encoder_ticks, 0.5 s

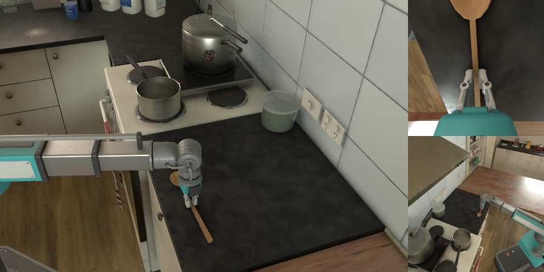R joints -28 121 118 1 -89 69, 683 346 14, 1 2 -100, 65 76 2, 9. Torso joints 609. Camera 1087 -393 952, -34 70 -63, 90 44 1
1724,121,118,2057,1034,2832,9,609

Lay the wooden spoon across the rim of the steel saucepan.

1724,121,118,2057,1034,2833,0,644
